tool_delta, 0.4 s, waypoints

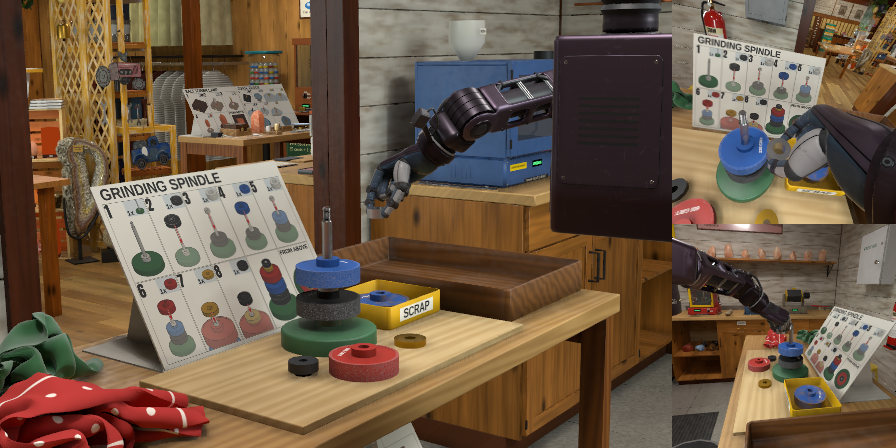R 63 246 1543, -41 87 -29, -58 0 81, 15, tips 13 20 104, 13 58 105, 6 38 54, -8 36 48, -18 35 44. Base. Camera 1325, 0 17 99, 100 2 0

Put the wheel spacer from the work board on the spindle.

R575524483505500492485t501506499i500495499m500500500r500500501l500500500 B500500500
